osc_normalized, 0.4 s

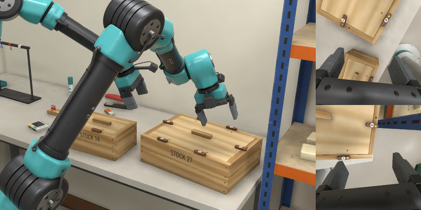R 586 -460 244, 18 -33 -93, 20 -91 36, 94. L 577 -151 247, 24 -29 -93, -96 -20 -18, 94. Camera -624 -930 801, 80 46 -38, 51 -86 2

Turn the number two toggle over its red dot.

done
